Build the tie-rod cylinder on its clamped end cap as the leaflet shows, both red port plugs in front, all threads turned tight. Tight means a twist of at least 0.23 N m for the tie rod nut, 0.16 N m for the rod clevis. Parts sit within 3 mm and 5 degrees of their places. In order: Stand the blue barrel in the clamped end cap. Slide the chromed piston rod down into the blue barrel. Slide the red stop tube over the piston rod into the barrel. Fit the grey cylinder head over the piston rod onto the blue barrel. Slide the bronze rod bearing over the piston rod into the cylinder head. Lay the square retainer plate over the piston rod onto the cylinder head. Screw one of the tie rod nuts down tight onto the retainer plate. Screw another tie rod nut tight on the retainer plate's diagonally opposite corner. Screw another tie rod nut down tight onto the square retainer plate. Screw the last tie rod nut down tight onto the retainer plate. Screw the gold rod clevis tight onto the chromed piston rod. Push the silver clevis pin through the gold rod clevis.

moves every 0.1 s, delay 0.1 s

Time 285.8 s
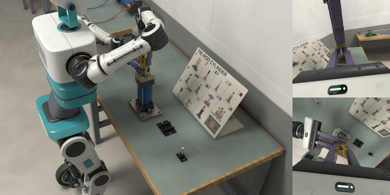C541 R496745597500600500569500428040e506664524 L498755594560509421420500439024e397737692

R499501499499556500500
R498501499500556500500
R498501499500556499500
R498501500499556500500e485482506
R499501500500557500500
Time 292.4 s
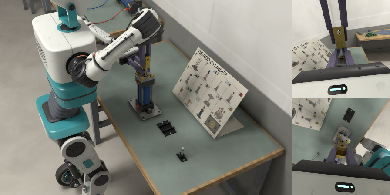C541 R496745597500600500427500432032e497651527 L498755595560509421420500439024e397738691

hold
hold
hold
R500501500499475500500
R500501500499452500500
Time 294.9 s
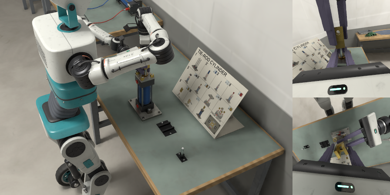C541 R496745597501600500486500599058e513679524 L498755595560509421421500439024e397737692

R500500501500467500460
R500500500500488500460
R500500500500498500460
R500500500500501500490
R500500500499501500490
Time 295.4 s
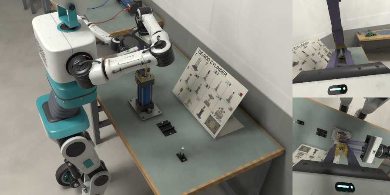C541 R496745597501600500439500579039e513682524 L498755595560509421421500439024e397737691

R500500500499504500490
R500500500500524500500
R500500500500545500500e497491499
R500500500500554500500
R500500500500556500500
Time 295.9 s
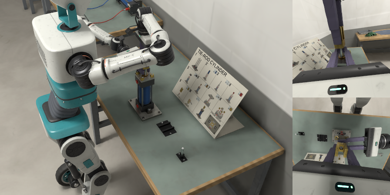C541 R496745597501600500471500596040e513680524 L498755595560509421421500439024e397737692

R500500499500557500500
R500500499500557500500e496488499
R500500499500556500500
R500500499500556500500
R500500499500556500500e495487500
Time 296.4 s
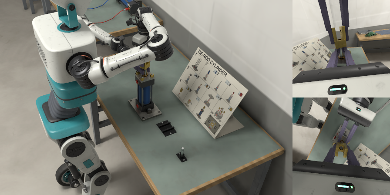C541 R496745597500600500570500572040e511674524 L498755595560509421420500439024e397737692

R500500499500556500500
R500500499500557499500
R500500499500557499500
R499500499500556499500e492485500
R499500499500556499500
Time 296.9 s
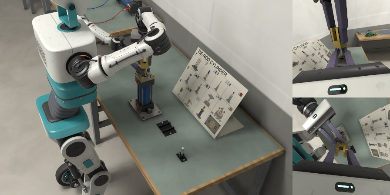C541 R496745597500600500596500473040e508668524 L498755595560509421420500439024e397737692

R499500499500556499500
R499500499500556499500
R499500499500556499500e489483503
R499500499500556499500
R499500500500557499500
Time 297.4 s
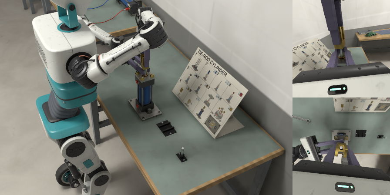C541 R496745597500600500523500403040e504661524 L498755595560509421420500440024e397737692

R499500500500557499500
R499500500500556499500e485481507
R499500500500552499518
R499500500499532499500
R499500500499511499500
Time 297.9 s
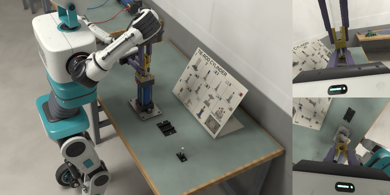C541 R496745597500600500427500431040e497652526 L498755595560509421420500439024e397737691

L501500500
R501500500500500500500
hold
hold
hold
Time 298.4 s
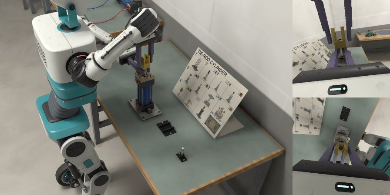C541 R496745597500600500421500439058e496651527 L498755595560509421420500439024e397737692

R500500500500478500500
R500500500500456500500
R500501500500449500500
R500501500500448500500
R500500500500448500500e509512497
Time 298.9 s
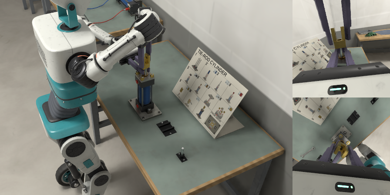C541 R496745597500600500461500408058e500656526 L498755595560509421421500439024e397737692

R500500500500449500500
R500500500500449500500
R500500500500448500500
R500500500499448500500
R500500500499448500500
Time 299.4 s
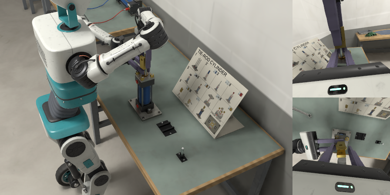C541 R496745597501600500555500417058e505663524 L498755595560509421421500439024e397737691

R500500501500449500500e505510499
R500501501500449501500
R500501500500448501500
R501500500500448500500
R500500500500448500500e504508500
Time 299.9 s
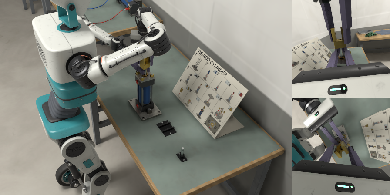C541 R496745597500600500600500500058e509670524 L498755595561509421421500439024e397737692

R500500500500452500460
R500500500499470500460
R500500500500490500460
R500500500500499500500
hold
